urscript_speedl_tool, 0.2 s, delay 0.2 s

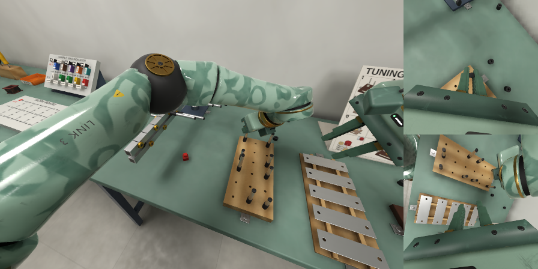R 268 217 201, -12 92 38, -22 -40 89, 28. L 164 349 401, -19 83 53, 94 0 34, 9. Base. Head 17 43. Camera 430, 0 68 73, 100 0 0

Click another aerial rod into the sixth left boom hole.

speedl(in_tool([0.009, 0.003, 0.007, 0.02, -0.03, -0.01]), a=5) # right
rq_move(190) # right
speedl(in_tool([0.114, -0.074, -0.144, -0.12, -0.32, -0.17]), a=5) # left
rq_move(255) # left
set_base([0.000, 0.000, 0.00])
set_head([0.00, 0.00])
